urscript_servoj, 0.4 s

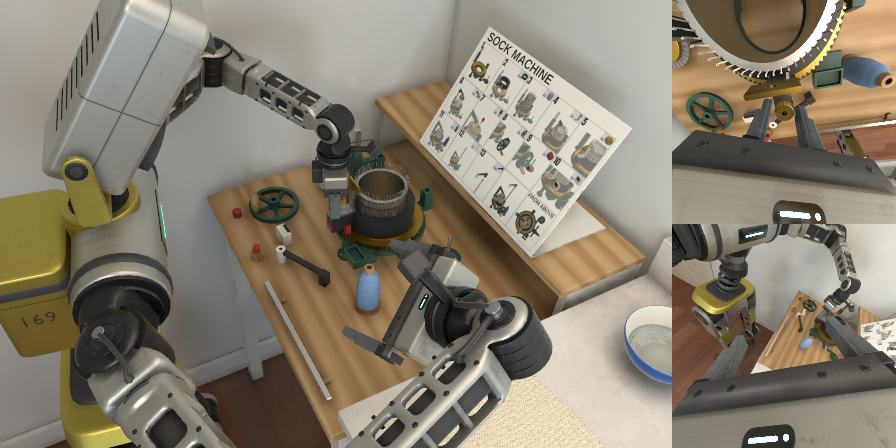R joints 108 69 -87 90 -21 99 -107, 356 -239 469, -34 81 -48, 66 57 49, 110. L joints 89 53 -100 103 87 -80 36, 441 247 162, 0 0 -100, -23 -97 0, 34. Torso joints 479. Base. Camera 170 -702 1061, 20 69 -69, 96 -28 0
servoj([1.8779, 1.2032, -1.5144, 1.5757, -0.3603, 1.7335, -1.8611]) # right
rq_move(0) # right
servoj([1.5493, 0.9330, -1.7454, 1.7925, 1.5188, -1.3887, 0.6336]) # left
rq_move(177) # left
set_torso([0.479])
set_base([0.000, 0.000, 0.0000])

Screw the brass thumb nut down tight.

servoj([1.8760, 1.2048, -1.5155, 1.5774, -0.3615, 1.7324, -1.8631]) # right
servoj([1.5281, 0.9356, -1.7202, 1.7934, 1.5074, -1.3963, 1.5081]) # left
set_base([0.000, 0.000, -0.0003])
